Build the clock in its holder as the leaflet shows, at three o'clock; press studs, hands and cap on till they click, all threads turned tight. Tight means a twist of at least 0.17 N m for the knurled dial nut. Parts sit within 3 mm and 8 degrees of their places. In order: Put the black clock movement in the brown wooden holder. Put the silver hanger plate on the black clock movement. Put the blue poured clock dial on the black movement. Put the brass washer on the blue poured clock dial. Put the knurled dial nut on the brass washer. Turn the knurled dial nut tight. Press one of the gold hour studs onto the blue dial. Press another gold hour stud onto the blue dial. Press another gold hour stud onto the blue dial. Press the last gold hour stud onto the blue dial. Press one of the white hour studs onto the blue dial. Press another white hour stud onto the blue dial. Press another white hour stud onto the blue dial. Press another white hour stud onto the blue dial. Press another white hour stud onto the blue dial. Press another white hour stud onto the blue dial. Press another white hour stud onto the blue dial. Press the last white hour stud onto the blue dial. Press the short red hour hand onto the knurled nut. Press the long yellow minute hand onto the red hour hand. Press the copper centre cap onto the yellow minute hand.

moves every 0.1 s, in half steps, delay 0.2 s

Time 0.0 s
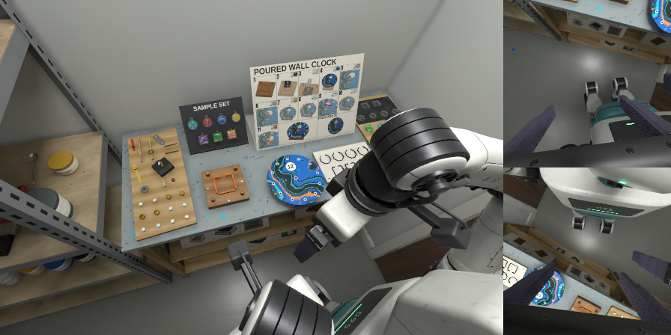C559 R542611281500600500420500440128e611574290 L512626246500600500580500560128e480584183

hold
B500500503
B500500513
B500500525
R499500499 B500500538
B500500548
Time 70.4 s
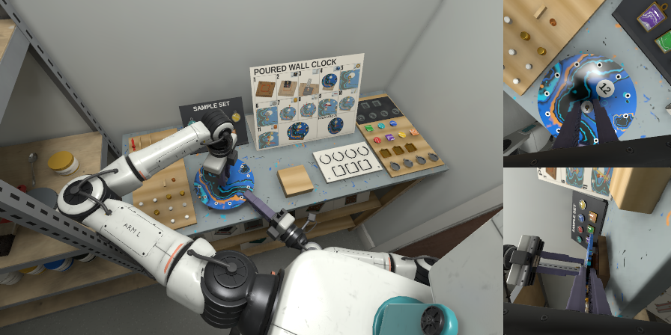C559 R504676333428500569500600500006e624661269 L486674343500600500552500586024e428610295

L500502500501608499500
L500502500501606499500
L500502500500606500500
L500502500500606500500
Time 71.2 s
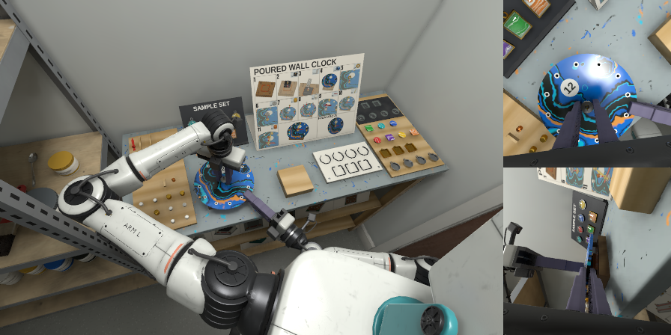C559 R504676333428500569500600500006e624661269 L486674343500600500587500450024e429610295

hold
hold
hold
hold
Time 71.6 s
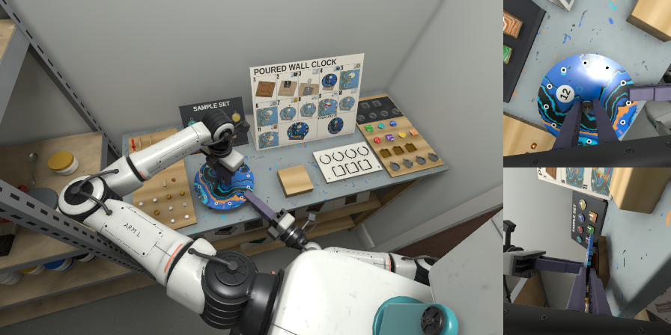C559 R504676333428500569500600500006e624661269 L486674343500600500578500437024e429611296

L500500500499500499511
hold
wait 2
L500500500500492500500
L499500501500470500500
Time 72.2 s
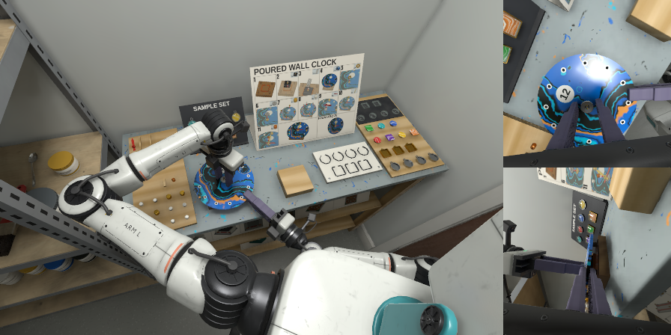C559 R504676333428500569500600500006e624661269 L486674343500600499578500437035e429611295

L499500501500444500500
L500500500500418500500
L500500500500400500500
L500500500500394500500
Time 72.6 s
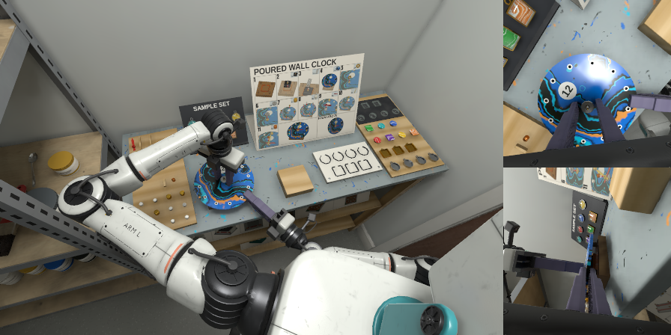C559 R504676333428500569500600500006e624661269 L486674344500600500593500463035e429610295

L500500500500394500500
L501500501500394500500
L501500501500394500500
L500500500500394500500
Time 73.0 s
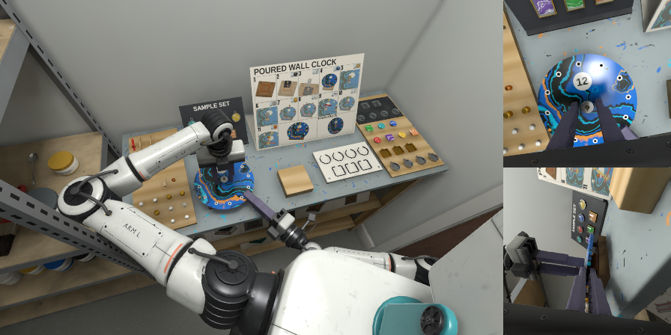C559 R504676333428500569500600500006e624661269 L486674343500600500592500540035e429611295

L499500499500394500500
L500500500500392500500
L500500500500392500500
L500500500500394500500e497494500
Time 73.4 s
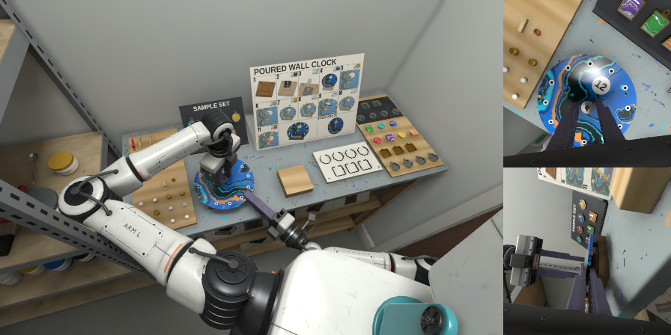C559 R504676333428500569500600500006e624661269 L486674343500600500535500594035e429611295

L500500500500394500500
L500500500500394500500
L500502500499394499500
L501500501500392500500
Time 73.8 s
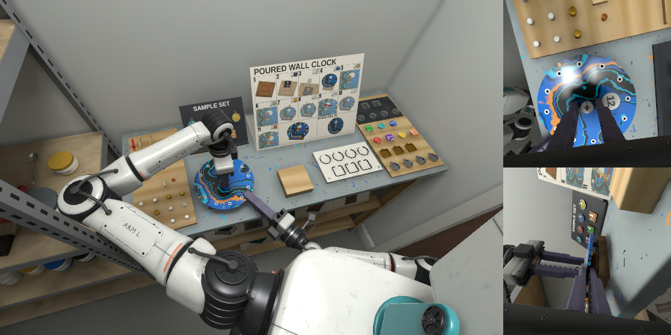C559 R504676333428500569500600500006e624661269 L486674344500600500457500590035e429610295

L500500500500392500500
L501500499500394500500
L500500500500394500500
L500500500500394500500
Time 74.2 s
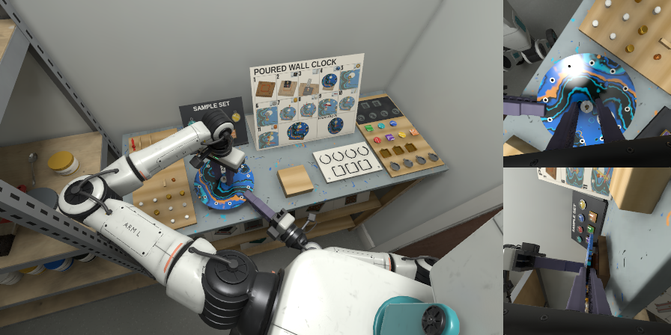C559 R504676333428500569500600500006e624661269 L486674343500600500405500531035e429610295

L500500500500394500500
L500500500500394500500
L500500500500392500500
L500500500500392500500
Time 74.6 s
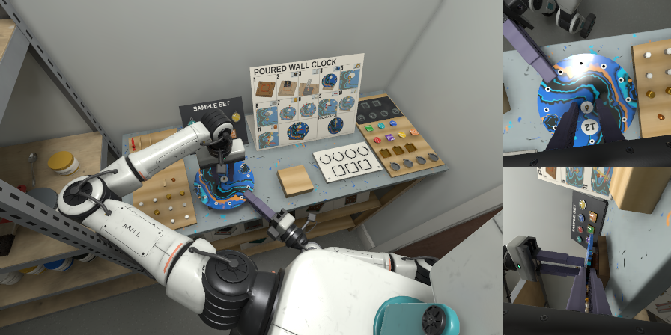C559 R504676333428500569500600500006e624661269 L486674343501600500411500453035e428610295

L500500500499394501500
L500500500499394501500
L500500500500398500500
L500500500500412500500
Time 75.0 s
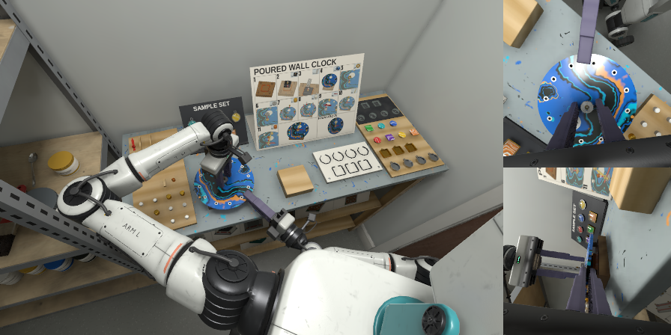C559 R504676333428500569500600500006e624661269 L486674343500600500472500404035e429611295

L500500500500434500465
L500502500500464500500
hold
L500500500
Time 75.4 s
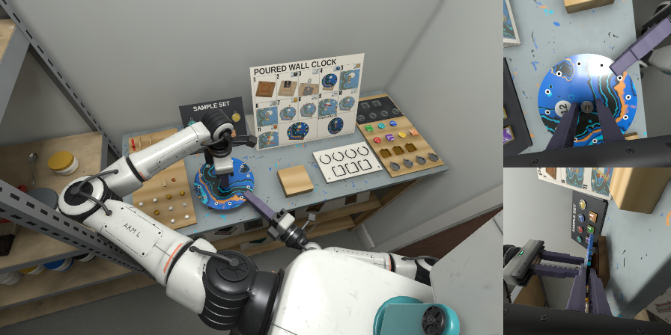C559 R504676333428500569500600500006e624661269 L486674344500600500530500405035e429611295

hold
hold
L500500500500506500500
L500500500500530500500
L500500500500558500500
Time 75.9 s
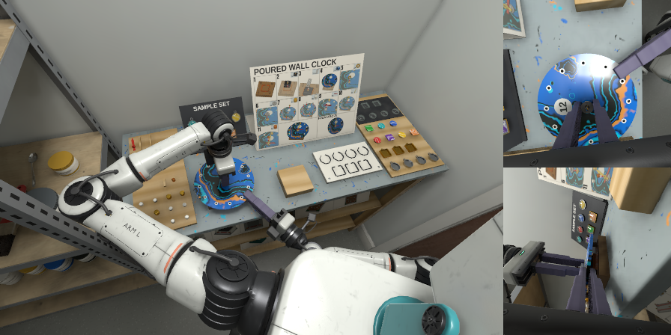C559 R504676333428500569500600500006e624661269 L486674343500600500531500405024e429611295

L500500500500582500500
L500500500500598500500
Re501500501 L500500500500604500500e500492500
L500500500500606500500
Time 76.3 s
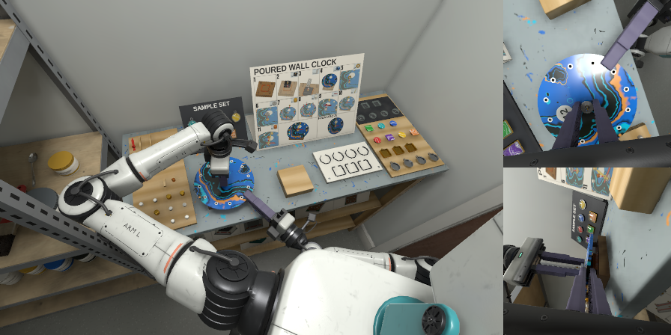C559 R504676333428500569500600500006e624661269 L486674343500600500483500401024e429611295

L500500500500606500500
L500500500500606500500
L499500501500606500500
L499500501500608500500
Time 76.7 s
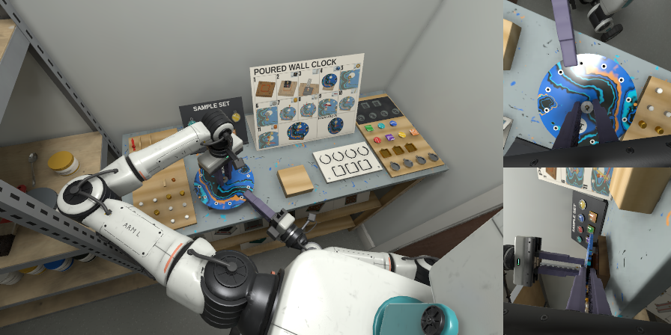C559 R504676333428500569500600500006e624661269 L487674343500600500418500443024e429610295

L499500501500608500500
L500500500500606500500
L500500500500606500500
L500500500501606499500
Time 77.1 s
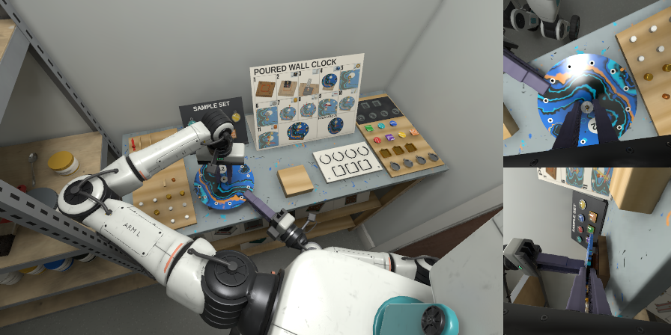C559 R504676333428500569500600500006e624661269 L487674343500600500402500520024e429610296

L499500501501606499500
L499500501500606500500
L499500501500606500500
L499500501500606500500
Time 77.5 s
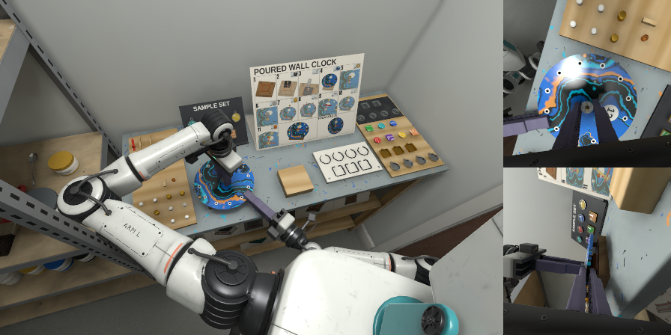C559 R504676333428500569500600500006e624661269 L487674343501600500446500584024e429610295

L499500501501606499500
L499500501501608499500
L499500501501608501500
L499500501501606501500
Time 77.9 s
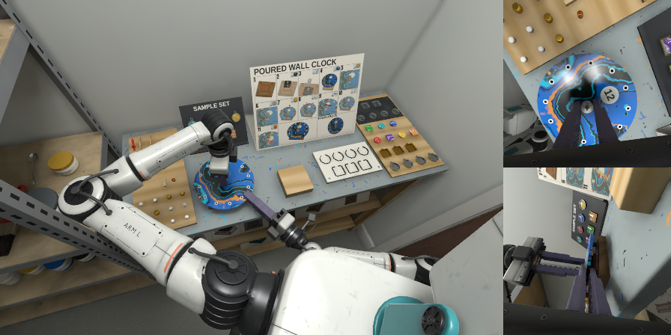C559 R504676333428500569500600500006e624661269 L486674343501600500523500597024e428610295

L500500500500606500500
L500500500500606500500
L500500500500606500500
L500500500500606500500
